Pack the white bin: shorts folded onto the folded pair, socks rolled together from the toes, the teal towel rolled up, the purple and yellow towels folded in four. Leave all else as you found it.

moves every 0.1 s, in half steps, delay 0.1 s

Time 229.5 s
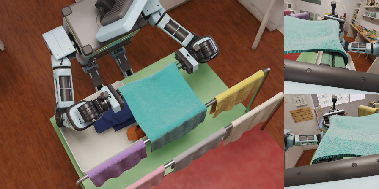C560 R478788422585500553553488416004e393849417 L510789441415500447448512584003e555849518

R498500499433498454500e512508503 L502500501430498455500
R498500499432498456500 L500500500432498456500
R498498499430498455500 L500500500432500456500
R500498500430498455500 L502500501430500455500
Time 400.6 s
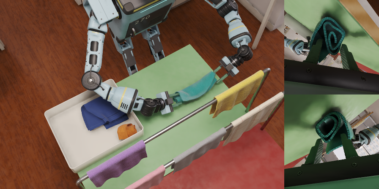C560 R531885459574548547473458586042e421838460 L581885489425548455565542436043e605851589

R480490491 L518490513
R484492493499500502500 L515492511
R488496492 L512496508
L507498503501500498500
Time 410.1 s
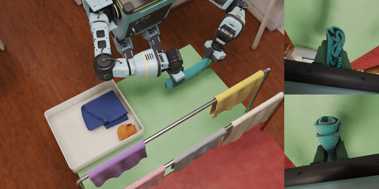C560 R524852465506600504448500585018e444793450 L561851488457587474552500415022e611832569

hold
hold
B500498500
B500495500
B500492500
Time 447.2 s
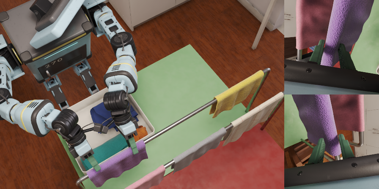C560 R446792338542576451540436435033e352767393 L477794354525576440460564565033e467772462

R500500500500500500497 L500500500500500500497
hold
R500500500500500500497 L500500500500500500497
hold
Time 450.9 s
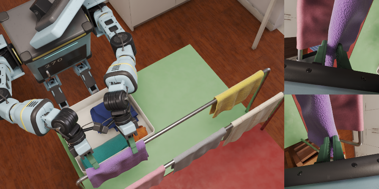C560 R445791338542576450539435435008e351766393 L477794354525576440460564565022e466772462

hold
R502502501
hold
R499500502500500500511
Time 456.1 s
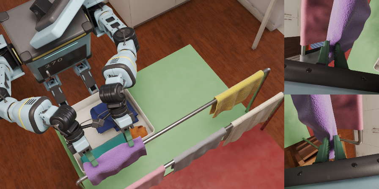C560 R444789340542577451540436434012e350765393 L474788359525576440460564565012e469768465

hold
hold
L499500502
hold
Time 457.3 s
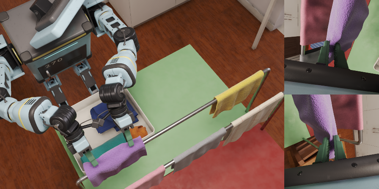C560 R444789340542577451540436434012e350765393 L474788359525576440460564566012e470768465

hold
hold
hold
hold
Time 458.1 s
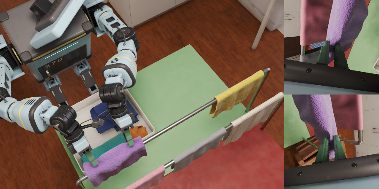C560 R444789340542577451540436434012e350765393 L474788359525576440460564566012e470768465

hold
hold
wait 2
R500500500500500500496 L500500500502500501496
hold
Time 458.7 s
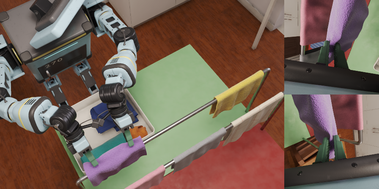C560 R444789340542577451540436434012e350765393 L474788359525576440460564566012e470768465

R500500500500500500497 L500500500500502500496
hold
R500500500500500500497
hold
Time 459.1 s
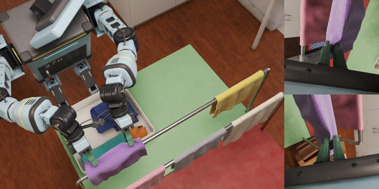C560 R444789340542577451540436434008e351765393 L474788359524577440461564566009e470768465

R498500499500500500497 L500500500500498500497
R500500500500500500504
R500500500500500500504
R500500500500500500504 L500500500
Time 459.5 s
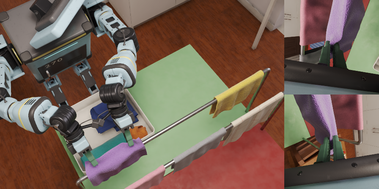C560 R444789340542577451540436434008e350766393 L474788359525577441460564566008e469768465

hold
hold
hold
hold
hold
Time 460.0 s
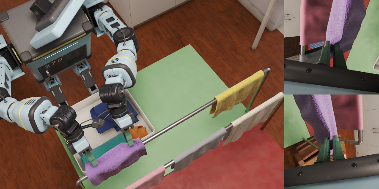C560 R444789340542577451540436434008e350766393 L474788359525577441460564566008e469768465

hold
hold
R499496502 L499498502
R495486506 L497486507
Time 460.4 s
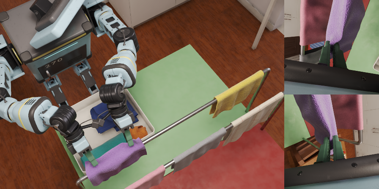C560 R444789340542577451540436434008e350766393 L474788359525577441460564566008e469768465

R491470516 L492470514
R484454526e485470509 L487454525
R478444534e480464511 L480444535497502501500
R474440539e475466511 L477440540
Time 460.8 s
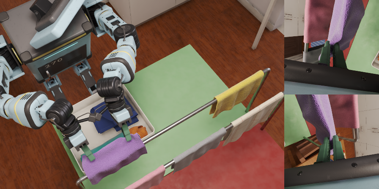C560 R442781344542577451540436434008e348762394 L472781363525576440460564566008e470765467

R475444541e475470511 L477444542
R474444543e477468512 L475444541
R471444544501500503500 L474446543502500501500
R472448547503500503500 L471448546504500502500
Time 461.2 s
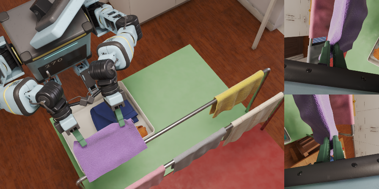C560 R436768353542577451540436434008e343755396 L467768372524576439461565565008e473758473

R472456549505500502500 L472454549505500502500e497466525
R466470555505500502500 L469470554505500504500e507470527
R462488560508500506500 L464488561508500506500e516480529
R461512562512500508500 L461510562512500508500
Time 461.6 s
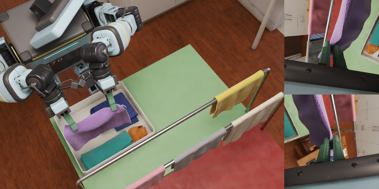C560 R429760365540579454541439432008e337749399 L460760384522579442459561568008e474751479

R464526561514500508500 L461526562512500508500
R466542555516500509500 L466542555514500508500
R469552550517500510500e475508493 L471550550517500510500
R475562541518500513500 L475560541519500511500e518516504
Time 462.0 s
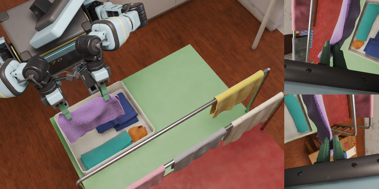C560 R421766378535586462545449426008e331749398 L452766397517585450456552573008e479751484

R480568535518500513500 L479570532519500511500e518520499
R484574526519500511500 L484574526519500511500e520528496
R487576518517500510500 L489576519517500510500e520530496
R489576515516500509500 L491576516516500509500
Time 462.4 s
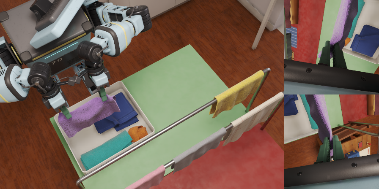C560 R416782385528593475549464421008e327753395 L447782404510592463452537579008e483755484

R491570516512500508500 L492572514514500508500
R492558512510500507504 L493558510510500507497
R495542506507500503500 L495542506506500505500
R498522504504500502504 L498522504
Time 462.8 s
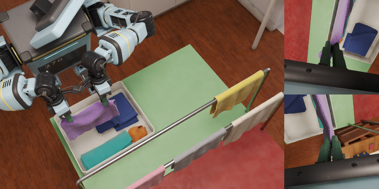C560 R415796388522596483550473418005e327759391 L446796407505596471450527582007e487762482

R500506500
R500500500
hold
hold
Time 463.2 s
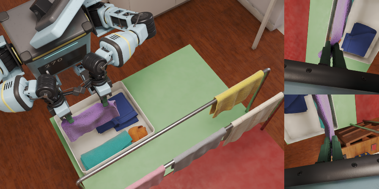C560 R414797388522596483550474418005e327761390 L446798407504596472450526582007e488764482

hold
hold
hold
hold
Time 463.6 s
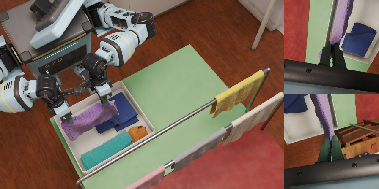C560 R414797388522596483550474418005e327761390 L446798407504596472450526583007e488764482

hold
hold
hold
hold
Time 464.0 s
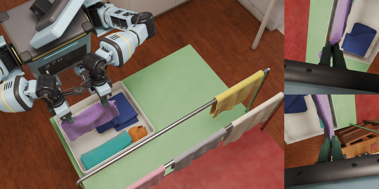C560 R414797388522596483550474418005e327761390 L446798407504596472450526583007e488764482

hold
hold
hold
B500502500
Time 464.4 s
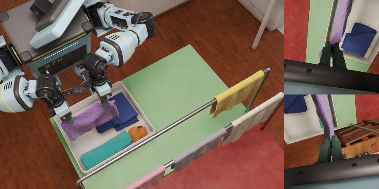C560 R414797388522596483550474418005e327761390 L446798407504596472450526583007e488764482

B500505500
B500508500
B500511500
B500513499
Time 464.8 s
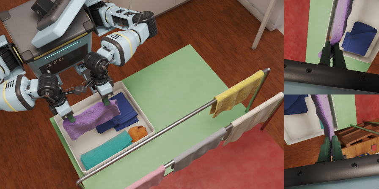C560 R417797389522596483550474418005e328761391 L448798408504596472450526583007e489764483

B500516499
B500518500
B501521500
B501523499
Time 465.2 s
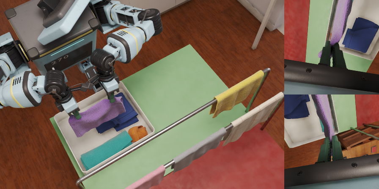C560 R423797393522596483550474418005e334761395 L454798412504596472450526583007e495764487

B500525499
B500527499
B500529499
B500531499
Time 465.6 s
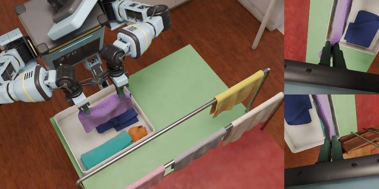C560 R432797399522596483550474417005e343761401 L463798418504596472450526583007e505764492

B501533499
B501534499
B500535499
B500537499
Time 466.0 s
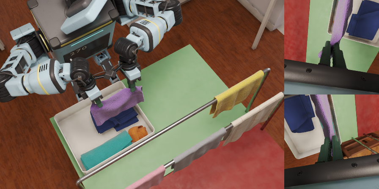C560 R444797407522596483550474417005e355761408 L476798425504596472451526583007e517764499

B501538499
B501538499
B500538499
B500539499
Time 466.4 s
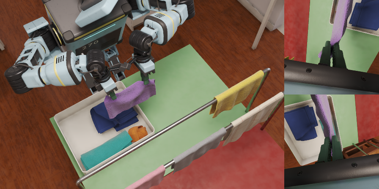C560 R459797415522596483550474417005e369761417 L490798434504596472451526583007e531764507

B501539499
B501539499
B500539499
B500538499
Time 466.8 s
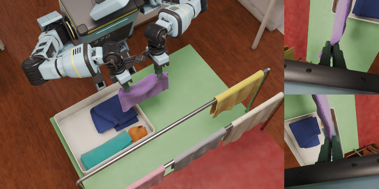C560 R473797424522596483549474417005e383761426 L504798442504596472451526583007e546764516

B501537499
B501536499
B500536499
B500534499
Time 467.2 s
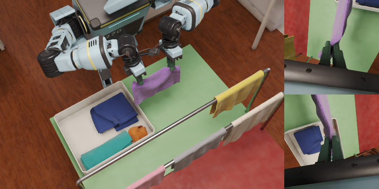C560 R487797432522596483549474417005e397761435 L518798451504596472451526583007e560764524

B500533499
B501531499
B501529500
B500527500
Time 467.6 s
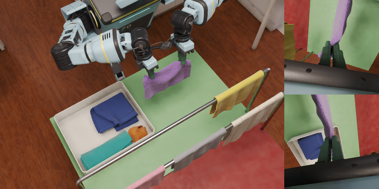C560 R499797440522596483549474417005e410761443 L530798458504596472452526583007e573764531

B500526499
B500523499
B500521499
B500518500
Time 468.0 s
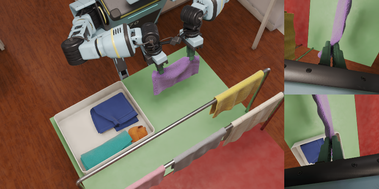C560 R508797445522596483549474417005e419761449 L540798464504596472452526584007e582764537

B501516500
B501513500
B500511499
L498500499 B500508499
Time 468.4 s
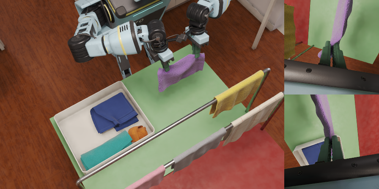C560 R514797448522596483549474417005e425761452 L545798467504596472452526584007e589764540

B500505500
hold
hold
hold
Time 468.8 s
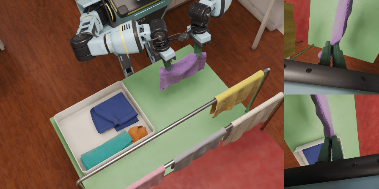C560 R515797449522596483549474417005e427761453 L547798467504596472452526584007e591764542

hold
hold
hold
hold
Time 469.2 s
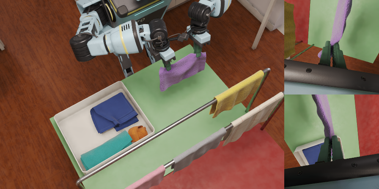C560 R515797449522596483549474416005e427761453 L547798467504596472452526584007e591764541

hold
hold
hold
hold
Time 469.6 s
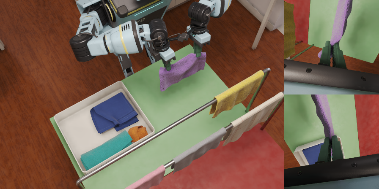C560 R515797449522596483549474416005e427761453 L547798467504596472452526584007e591764542

hold
hold
hold
hold
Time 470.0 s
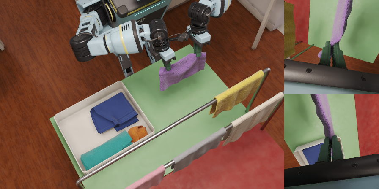C560 R515797449522596483549474416005e427761453 L547798467504596472452526584007e591764542

hold
R496512498502504501500 L499512493502504501500
R494524499504510502500 L500524485502510501500
R490538498504516502500 L500538476504516500500
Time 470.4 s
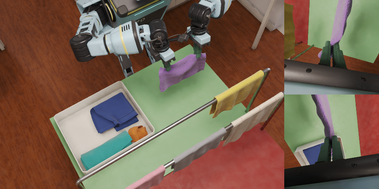C560 R515799449521596483547475415005e427761453 L546800466503596473454525585007e590765541

R486546496504522502500 L500546471506520501500
R486552498506524501500 L498552471505522502500
R487554501508522501500 L498552471505522502500
R488552501507522503500e496514494 L500552471508524501500
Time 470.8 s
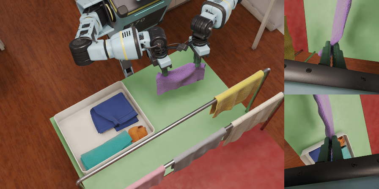C560 R512810449518597484533479408005e426765451 L546810460497597477467521592006e589771536

R488554501505524502500e500512496 L499554473508524501500
R490554502506524501500e496516494 L498554475505524502500
R492556503508524501500 L497556477505524502500
R494552504505524502500 L495552476504522500500
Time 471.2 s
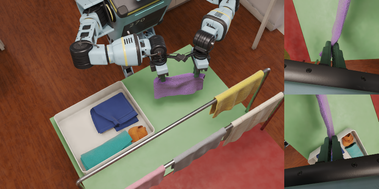C560 R510822449514598487516485403005e425769450 L546822454492598483485515598005e587779531

R495556506504522502500 L495556476504520500500e479526478
R497554507503520499500 L497554477503520499500
R498554505503520499500 L495554478503520499500
R497554507503520499500 L495556478503520499500
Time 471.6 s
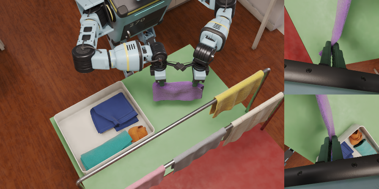C560 R509834451511599488500488401005e426773448 L545834449490599488500512599005e582786526

R497554507502520501500 L496554479503520499500
R499556508502522501500e509518495 L495556482502522501500
R499556513503522499500e511518496 L497558488502522501500
R499556517502518501500e515520496 L500556496500518500500
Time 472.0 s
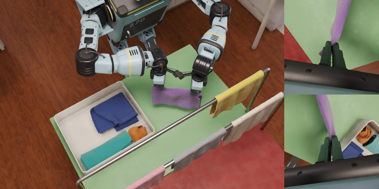C560 R508846452509599488484490402005e428778447 L544846444488599492516510598005e577793522

R500554520497514501500e515518496 L502554505498512499500
R505548528496508500500 L506546520496506500500
R506542536493502501500 L509542533493502501500
R511538540492500503500 L512538542493502501500e552514536
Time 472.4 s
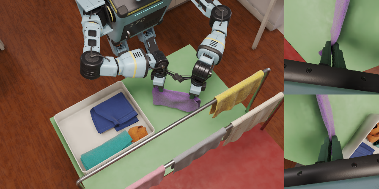C560 R509858458508599486476488404005e432783446 L544858447487599491524512596005e579800522

R511536540494500504500 L513534545493500501500e550510540
R511536540493500501500 L513536545492500503500e549514542
R511538540493500501500 L512540542492500503500
R509540539492500503500 L512540542492500503500
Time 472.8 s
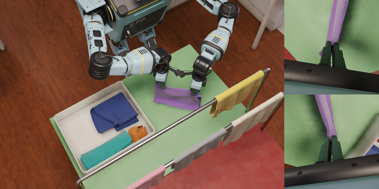C560 R512866467506598481476483404005e440785447 L547866457486598485524518595005e590803531

R510540537490500502500 L512540541492500503500
R510542537490500502500 L511542540492500503500
R507542538490500502500 L509542539491500500500
R509540539490500502500 L511540540491500500500
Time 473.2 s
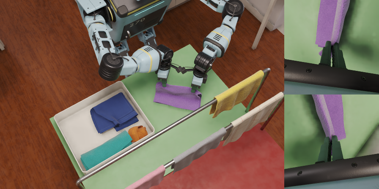C560 R514875476504597474476476406005e451791449 L549875466484596479523524594005e598808540

R509540539490500502500 L512540541492500503500
R511538540490500502500e557522524 L512538541489500504500
R512536541490500502500 L512538542490502502500
R512534542489500504500 L513534545490500502500e524514548
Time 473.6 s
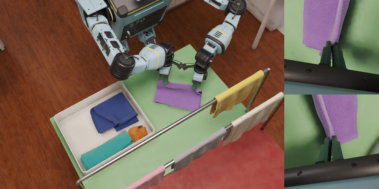C560 R516884485503595468477469408005e463797453 L551884475482594472523531592005e604813549

R511532544489500504500 L511532544490500502500e524512550
R511530544488498501500 L510532546489500504500e520516553
R511530544488498501500 L512532547489500504500
R510522537490500502500 L511522538490500502500
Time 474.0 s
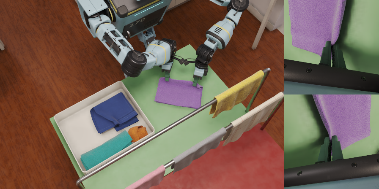C560 R518891495501592460478462410005e475803461 L554891485480592465522539590005e609817560

R507516527 L507516529493500501500
R503506512497500501500 L502506514
hold
R500500500 L500502500
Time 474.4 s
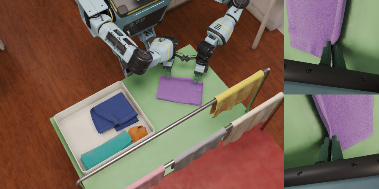C560 R520894500500590457478458412005e482807466 L555894490480590461521543588006e611819568

hold
R499500502500500500511 L502502501500502500510
R500498504 L500500504
R501496507499500502519 L501498507500500500520
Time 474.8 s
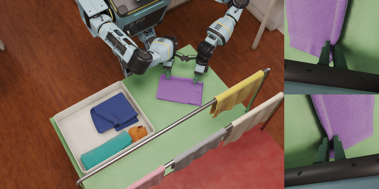C560 R520894500500590457478458412016e482807466 L555894490479590462522542588015e611819568

R501494512 L503496512
R504494515500500500504 L504494515500500500505
R505496518 L504494520
R505498522 L505496522
